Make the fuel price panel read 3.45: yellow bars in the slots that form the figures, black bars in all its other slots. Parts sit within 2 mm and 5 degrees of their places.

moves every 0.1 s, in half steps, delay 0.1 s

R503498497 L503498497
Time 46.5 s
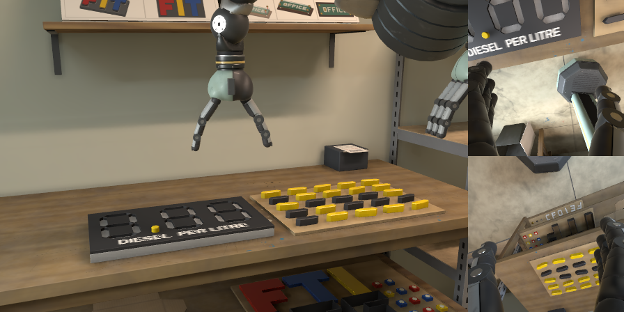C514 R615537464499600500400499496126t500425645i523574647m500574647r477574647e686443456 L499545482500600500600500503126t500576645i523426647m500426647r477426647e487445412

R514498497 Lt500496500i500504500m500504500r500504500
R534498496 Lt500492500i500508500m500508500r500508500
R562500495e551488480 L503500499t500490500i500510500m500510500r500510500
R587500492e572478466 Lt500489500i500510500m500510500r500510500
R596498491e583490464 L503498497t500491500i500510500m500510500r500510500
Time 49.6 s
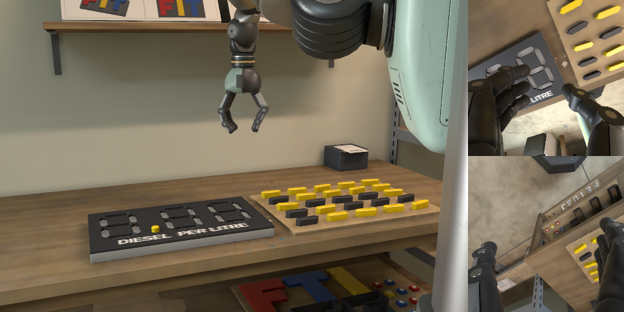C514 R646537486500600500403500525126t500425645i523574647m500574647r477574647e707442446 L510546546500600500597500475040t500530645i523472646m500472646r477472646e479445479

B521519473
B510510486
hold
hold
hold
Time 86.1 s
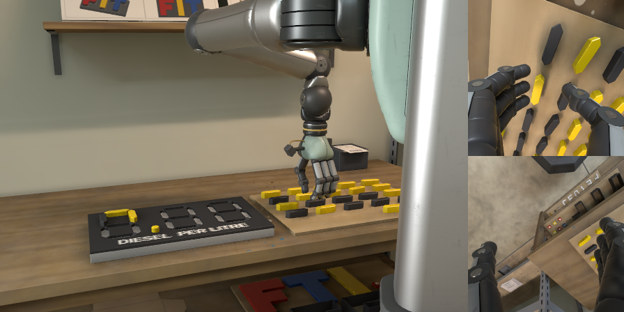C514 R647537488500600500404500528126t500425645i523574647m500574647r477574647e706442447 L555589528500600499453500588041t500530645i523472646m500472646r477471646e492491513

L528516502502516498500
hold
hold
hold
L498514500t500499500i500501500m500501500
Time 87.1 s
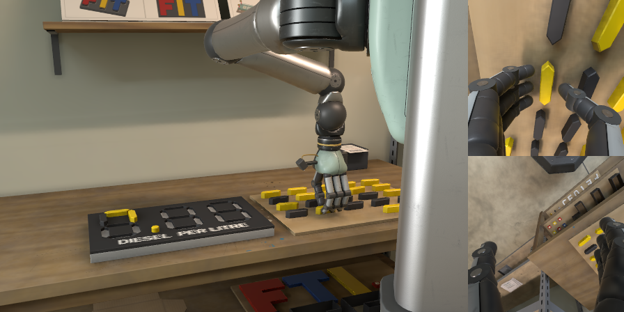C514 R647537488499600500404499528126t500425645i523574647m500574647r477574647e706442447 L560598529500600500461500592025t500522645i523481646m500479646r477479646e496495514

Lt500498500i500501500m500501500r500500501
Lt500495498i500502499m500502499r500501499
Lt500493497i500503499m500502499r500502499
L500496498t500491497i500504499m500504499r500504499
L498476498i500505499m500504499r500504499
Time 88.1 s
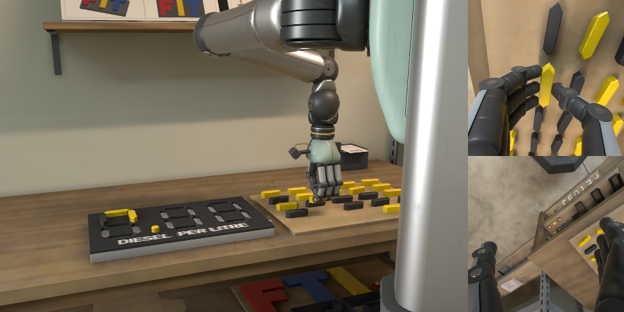C514 R647537487499600500404499528126t500425645i523574647m500574647r477574647e706442447 L551589527500600500461500592012t500515644i523486646m500486646r477485646e484489508

L399490474
L399496476500502500500
L397498476
L399498474
L401498475
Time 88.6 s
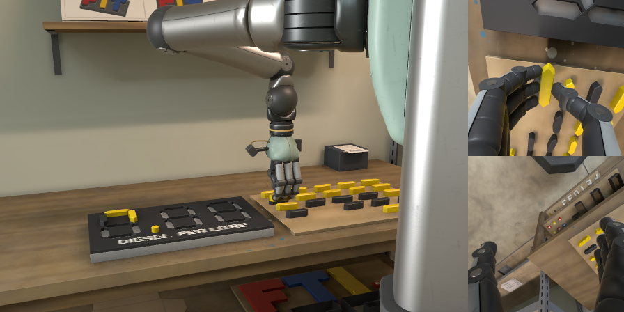C514 R647537488499600500404499528126t500425645i523574647m500574647r477574647e706442447 L524587521501600500462501593012t500515644i523487646m500486646r477485647e462489487

L399500474500502502500
L400498472
L399498474
L399498474
L401498475500502500500
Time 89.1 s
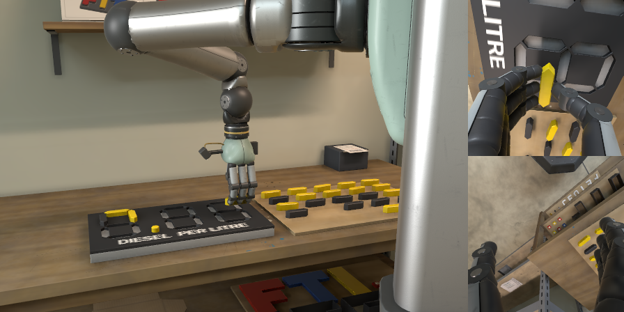C514 R646537488499600500404499528126t500425645i523574647m500574647r477574647e706442447 L496587515500600500463500593012t500515644i523487646m500486646r477485647e450489462

L399498474
L399498474e487504428
L399498474e491502439
L401498475500502502500e493488447
L399498474e499486457
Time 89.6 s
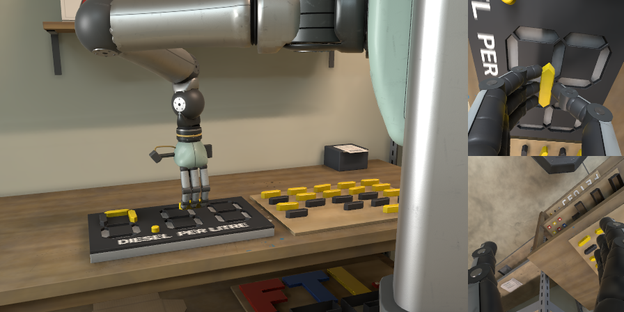C514 R647536488500600500404499528126t500425645i523574647m500574647r477574647e706442447 L468587508501600500464501593012t500515644i523487646m500486646r477485647e446488443

L401498475e498494463
L399498474e496494469
L403498475500502500500e499496477
L425496480
L448498485
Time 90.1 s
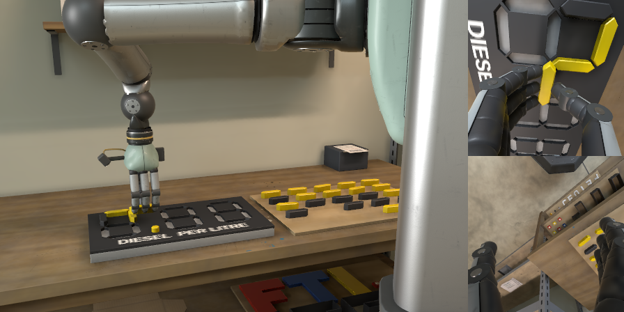C514 R646537488500600500404500528126t500425645i523574647m500574647r477574647e706443447 L441587502501600499466501594012t500515644i523487646m500485646r477485646e446487435

L475498493502500502500t500495499i500502500m500503499r500503499
hold
Le498492502
Lt500495498i500503499
hold
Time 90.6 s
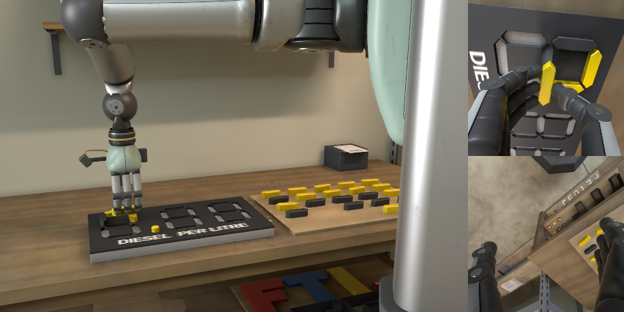C514 R647537488500600500404499528126t500425645i523574647m500574647r477574647e706442447 L436587501500600500466500594012t500516645i523487647m500485646r477485646e446485435

hold
hold
hold
L502496498
hold
hold
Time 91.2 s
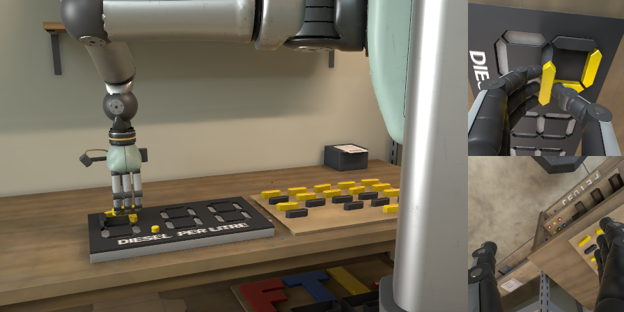C514 R647537488500600500404500528126t500425645i523574647m500574647r477574647e706442447 L436587501500600500466500594012t500516645i523487647m500485646r477485646e446485435

hold
L490506492500494500500
L481512486500490500500
L482518488500492500500
L490518492500496500500
L497516495
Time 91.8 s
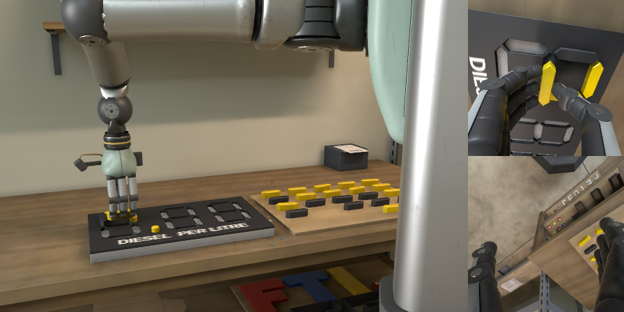C514 R646537488500600500404500528126t500425645i523574647m500574647r477574647e706442447 L433591499500600500461500592012t500516645i523487647m500485646r477485646e446485435

L501514496
L502512498
L502508498
L500504498
L501502496t500494498m500504498
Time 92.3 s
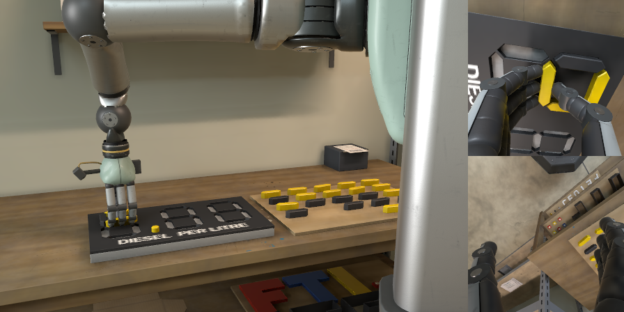C514 R647537488500600500404499528126t500425645i523574647m500574647r477574647e706442447 L433594499500600500461500592012t500516645i523487647m500486646r477485646e446486437

L501500496t500493497i500504498r500503499
Lt500495498i500503498r500502499
Li500503499
Lm500503499
hold
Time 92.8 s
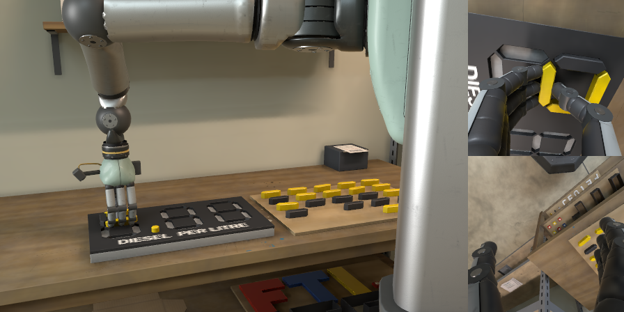C514 R647537488500600500404500528126t500425645i523574647m500574647r477574647e706442447 L433594499500600500461500592012t500516645i523487646m500486646r477485646e446486437

hold
hold
L501498496
hold
hold
Lt500497499i500501499m500502499r500501499
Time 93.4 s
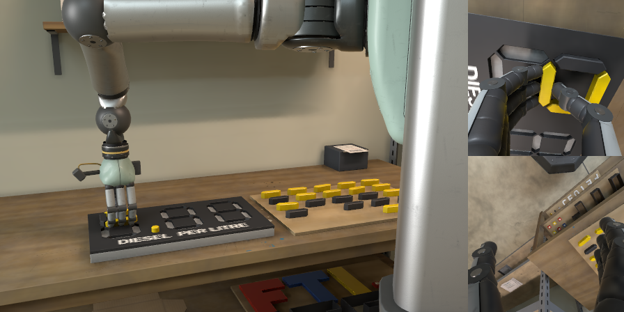C514 R647537488500600500404500528126t500425645i523574647m500574647r477574647e706442447 L432594499500600500461500592012t500516645i523487646m500486646r477485646e446486436

Lt500499500i500499500m500500501r500500501
Lt500501500m500499500r500499500
Li500499500m500499500r500499500
L502500498t500501500i500499500m500499499r500499499
Lt500502500i500498500m500498500r500498500
Lt500506500i500495500m500495500r500495500
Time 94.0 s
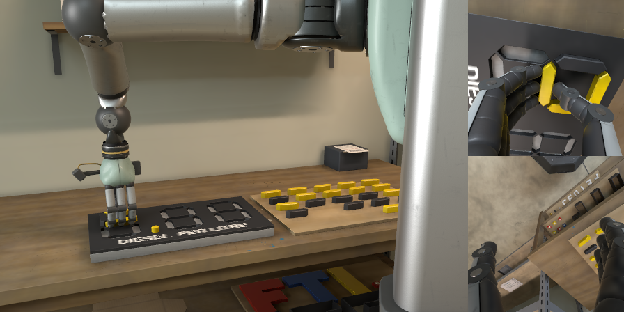C514 R647537488500600500404499528126t500425645i523574647m500574647r477574647e706442447 L432594499500600500461500592015t500517645i523486646m500484646r477484646e446486437

L502496498t500511500i500490500m500491500r500491500
L504476499t500516500i500488500m500489500r500489500
L510458500t500512500r500492500
L532462505t500505500e498504489
L557476510500502500500
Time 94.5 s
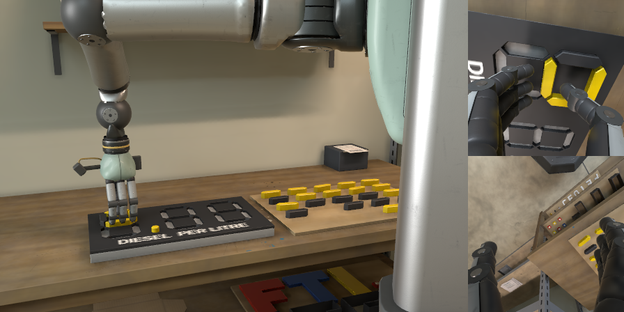C514 R646537488500600500404500528126t500425645i523574647m500574647r477574647e706442447 L434589499500600500461500592040t500531645i523474646m500473646r477473646e446485434

L583486516500504500500
L602490520t500499500
L608494523500502500500
L608498523500504500500
L606498521e504512550
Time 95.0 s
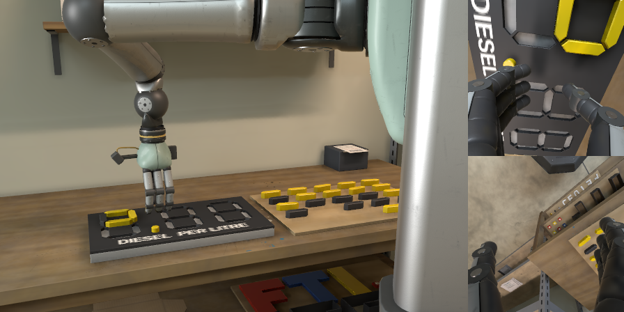C514 R647537488500600500404500528126t500425645i523574647m500574647r477574647e706442447 L462587505499600500464500593040t500530645i523472646m500472646r477472646e446486441

L610498520500502498500
L610498521500502498500
L608498521500504500500
L610498521
L610498521500504500500
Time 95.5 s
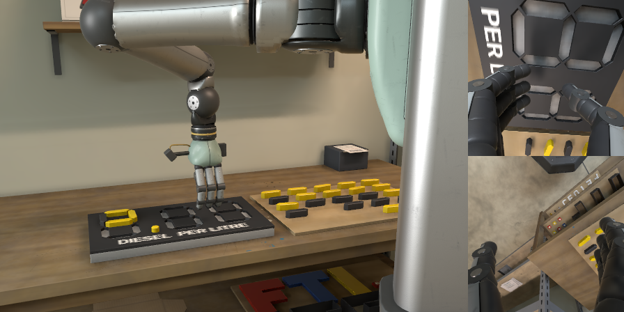C514 R647537488500600500404500528126t500425645i523574647m500574647r477574647e706443447 L488587511500600500466500594040t500530645i523472646m500472646r477472646e449488459

L610498521
L608498521500502498500e540504599
L608498521502502498500e550498599
L610498523502504500500e560500601
L610506521500504500500
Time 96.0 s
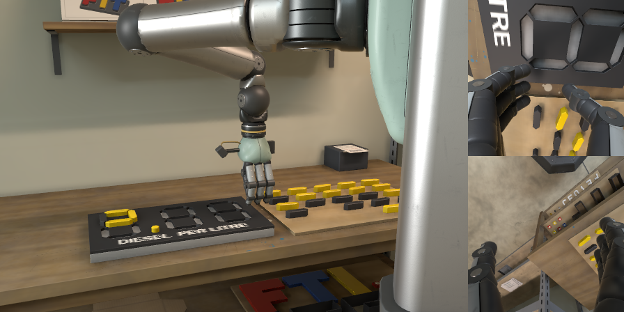C514 R647537488500600500404500528126t500425645i523574647m500574647r477574647e706442447 L518587517500600500468500595040t500530645i523472646m500472646r477472646e461490486

L606512521
L585518514500502500500
L556520508
L528514502500502498500
L508502500
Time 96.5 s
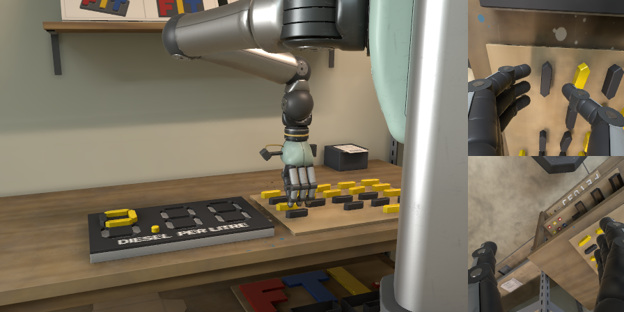C514 R647537488500600500404499528126t500425645i523574647m500574647r477574647e706442447 L540591522499600500470500595040t500530645i523472646m500472646r477472646e476493502

hold
hold
hold
hold
L500498500
